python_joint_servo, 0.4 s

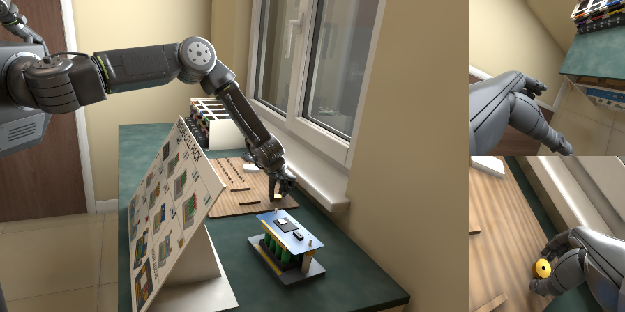R joints 108 39 137 78 -70 -40 -113, 402 -655 24, 0 0 -100, 90 -43 0, 40, tips 13 13 105, 20 66 105, 5 65 105, -8 33 55, -18 33 50. L joints -11 129 31 126 99 -57 59, 446 228 348, 0 0 -100, -100 0 0, 81, tips 13 10 103, 18 -89 104, 3 -90 105, -11 -90 102, -24 -88 86. Torso joints 702. Base. Camera -478 -746 500, 90 24 -38, 28 -96 6
right.servo_j([1.887, 0.686, 2.395, 1.355, -1.228, -0.699, -1.967])
right.gripper.move(0.040)
right.move_thumb(0.013, 0.013, 0.105)
right.move_index(0.020, 0.066, 0.105)
right.move_middle(0.005, 0.065, 0.105)
right.move_ring(-0.008, 0.033, 0.055)
right.move_little(-0.018, 0.033, 0.050)
left.servo_j([-0.192, 2.255, 0.544, 2.202, 1.720, -0.994, 1.038])
left.gripper.move(0.081)
left.move_thumb(0.013, 0.010, 0.103)
left.move_index(0.018, -0.089, 0.104)
left.move_middle(0.003, -0.090, 0.105)
left.move_ring(-0.011, -0.090, 0.102)
left.move_little(-0.024, -0.088, 0.086)
torso.move(0.702)
base.move(0.000, 0.000, 0.000)

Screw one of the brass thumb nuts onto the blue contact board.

right.servo_j([1.884, 0.685, 2.394, 1.355, -1.225, -0.701, -1.967])
right.gripper.move(0.029)
right.move_thumb(0.013, 0.019, 0.105)
right.move_index(0.020, 0.061, 0.105)
right.move_middle(0.005, 0.060, 0.105)
right.move_little(-0.018, 0.033, 0.049)
